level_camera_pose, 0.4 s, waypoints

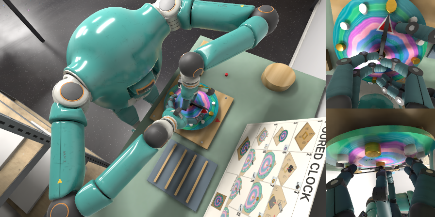R 28 685 321, 43 61 67, -81 -6 58, 111, tips 0 -64 146, 12 64 147, -12 64 146. L 37 684 344, 0 100 0, -41 0 -91, 0, tips 0 8 130, 12 -11 134, -12 5 126. Base. Camera 1594, -9 90 42, 100 10 0
R507671330543561567419494558111t500500500i500500500m500500500 L509671336500600500459500409000t500500500i500500500m500500500 B500500500

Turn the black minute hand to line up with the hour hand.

R507672330543561567419493558110t500501500i500499500 L510671336500600500459500409000t500504500i500498500m500497500
